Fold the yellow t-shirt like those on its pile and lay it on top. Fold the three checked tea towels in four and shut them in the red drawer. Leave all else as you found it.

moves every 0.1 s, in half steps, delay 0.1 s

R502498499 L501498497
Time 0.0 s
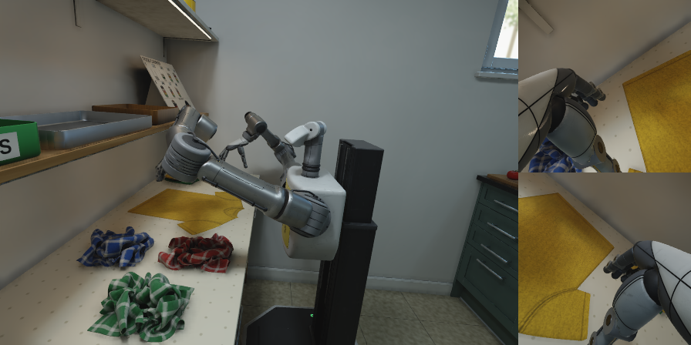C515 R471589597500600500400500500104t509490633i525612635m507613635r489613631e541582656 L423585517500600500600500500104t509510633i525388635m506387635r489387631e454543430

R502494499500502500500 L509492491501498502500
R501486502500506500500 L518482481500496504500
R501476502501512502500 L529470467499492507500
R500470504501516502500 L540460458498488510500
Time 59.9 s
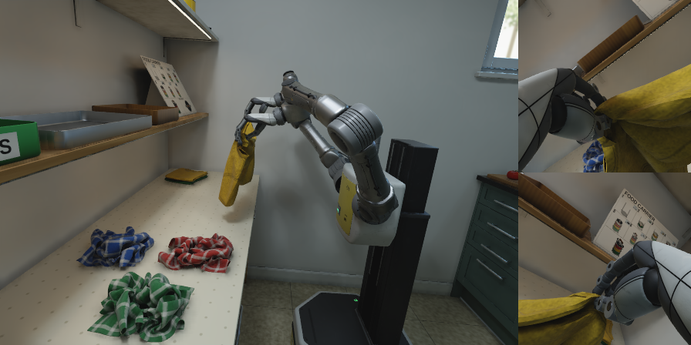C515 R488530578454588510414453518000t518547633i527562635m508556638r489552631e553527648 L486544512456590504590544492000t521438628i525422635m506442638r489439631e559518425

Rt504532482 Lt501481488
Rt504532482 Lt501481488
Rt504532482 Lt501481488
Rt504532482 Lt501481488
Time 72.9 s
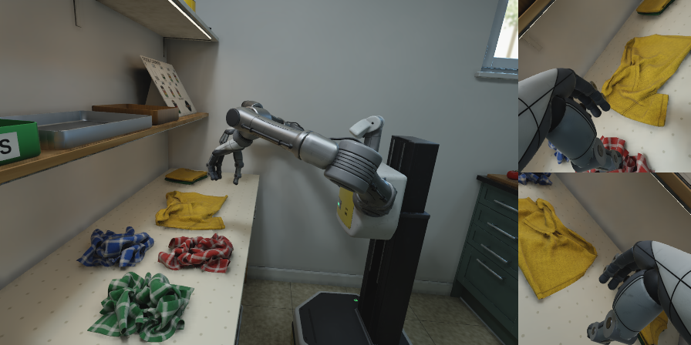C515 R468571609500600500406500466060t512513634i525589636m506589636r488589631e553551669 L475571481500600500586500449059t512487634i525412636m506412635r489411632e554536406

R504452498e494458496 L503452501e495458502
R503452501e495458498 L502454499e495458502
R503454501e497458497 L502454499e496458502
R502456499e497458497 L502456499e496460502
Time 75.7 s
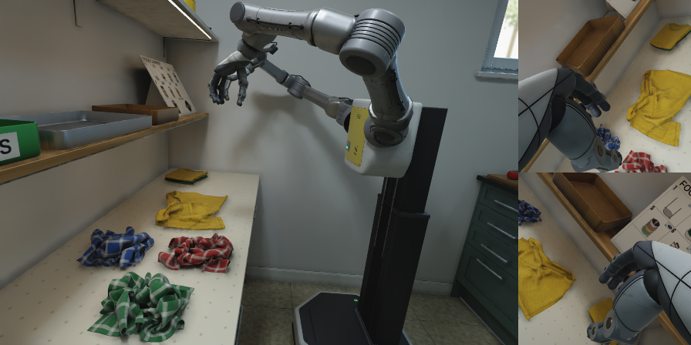C515 R468506609500600500406500466060t512513634i525589636m506589636r488589631e553488669 L475507481500600500586500450059t512487634i525412636m506412635r489411632e554472406

hold
hold
hold
R503498497
R504500489496500500500
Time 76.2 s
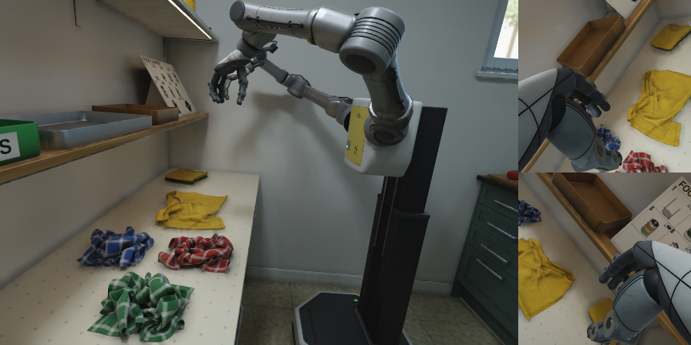C515 R468506609500600500406500466060t512513634i525589636m506589636r488589631e553488669 L475506481500600500586500450059t512487634i525412636m506412635r489411632e554472406

R504506476488500499500
R505512463480498496500
R509518448473498495500
R511520433465498492500
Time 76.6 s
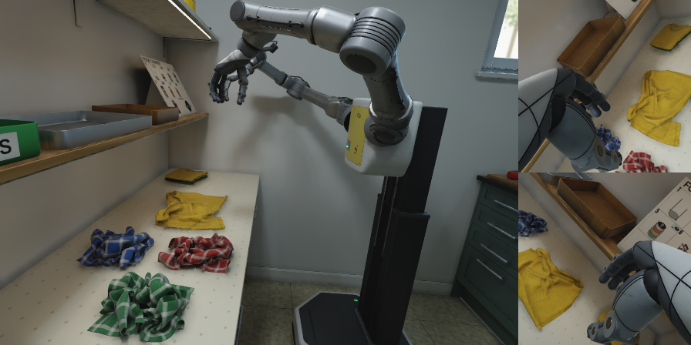C515 R469508602502599490406499466060t512513634i525589636m506589636r488589631e552490669 L475506481500600500586500450059t512487634i525412636m506412635r489411632e554472406

R517520422455498488500
R523516415447500485500
R527510411440502479500e483570501
R533502413432504472500e482582499
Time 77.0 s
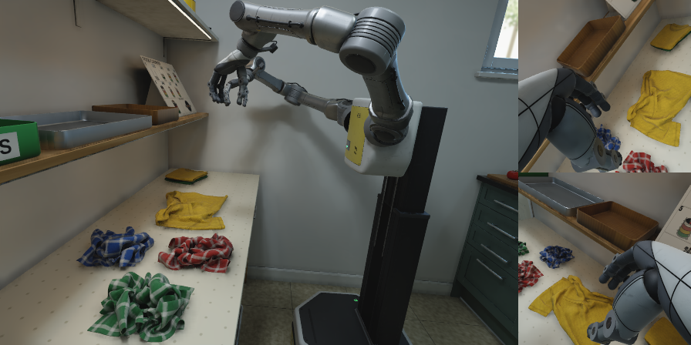C515 R473512584512590457406496466060t512513634i525589636m506589636r488589631e550498670 L475506481500600500586500450059t512487634i525412636m506412635r489411632e554472406

R533490419423508465500
R532474430414512456500
R527458448406514444500
R516436467393516430500
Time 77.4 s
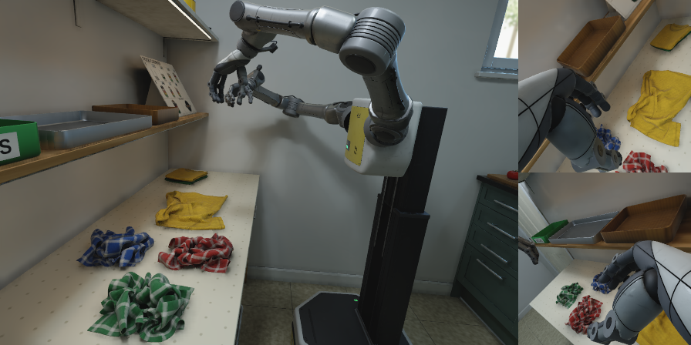C515 R480506565527545415404506472060t512513634i525589636m506589636r488589631e548515671 L475506481500600500586500450059t512487634i525412636m506412635r489411632e554472406

R493416490380520414500
R466414518373520400500e505618478
R443430539373516391500e498606468
R424462550376510387500e492596458
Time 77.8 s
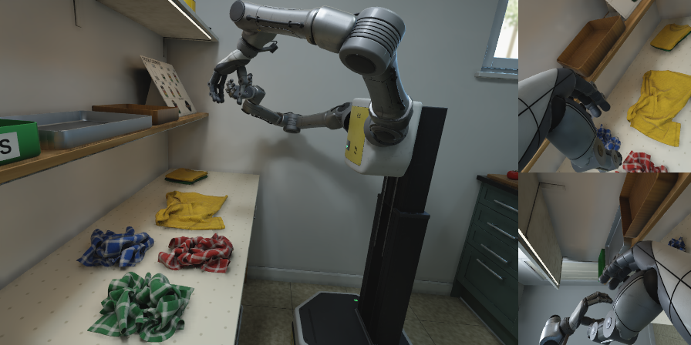C515 R475486565511449414417542464060t512513634i525589636m506589636r488589631e550538669 L475506482500600500586500450059t512487634i525412636m506412635r489411632e554472406

R411502551381504383500
R408550549388502380500
R416596543392502378500
R435636536397502375500
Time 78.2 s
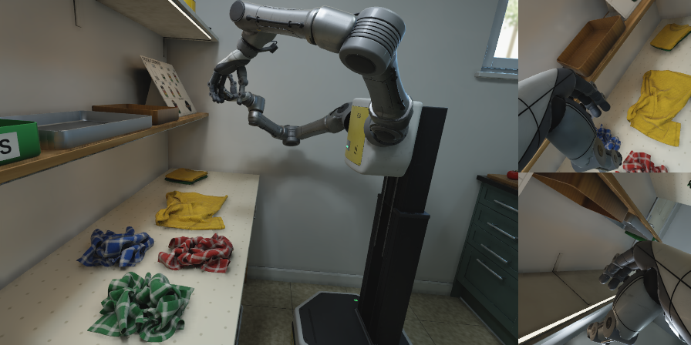C515 R453489579443421478460550423060t512513634i525589636m506589636r488589631e548555660 L475506481500600500586500450059t512487634i525412636m506412635r489411632e554472406

R460668529403506375500e512566464
R491690524413510377500e521564469
R524702518421512380500e529558478
R556696512429516383500e536550488
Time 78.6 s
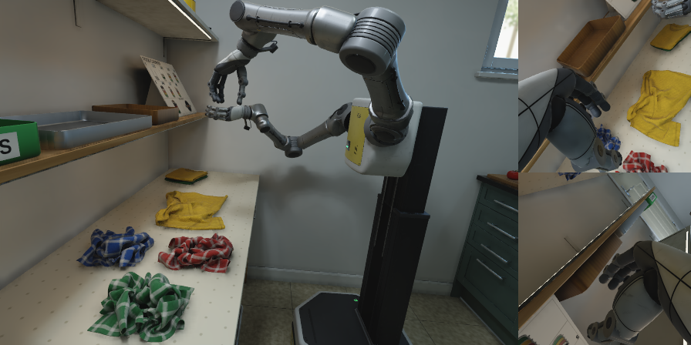C515 R444529587401497514485509402060t512513634i525589636m506589636r488589631e551570653 L475506481500600500586500450059t512487634i525412636m506412635r489411632e554472406

R585680508441518389500e538544492
R603658504451518397500e541540494
R615636501461518406500e540534495
R618610499472516414500e536528497
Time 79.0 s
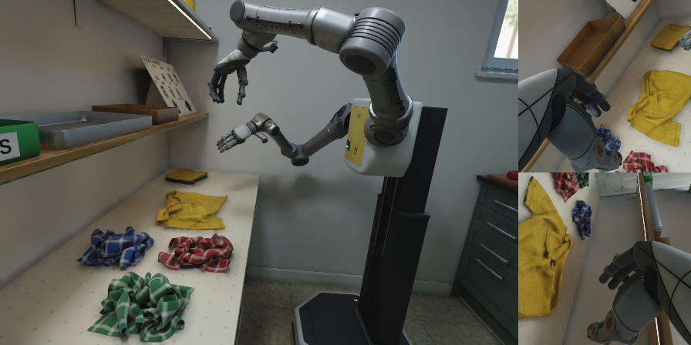C515 R464570588432573510469485406060t512513634i525589636m506589636r488589631e561581651 L475506481500600500586500450059t512487634i525412636m506412635r489411632e554472406

R614586499479514424500e531522497
R606566500485512434500e527518497
R590550501490510445500e521514497
R573534502494508457500e514512498
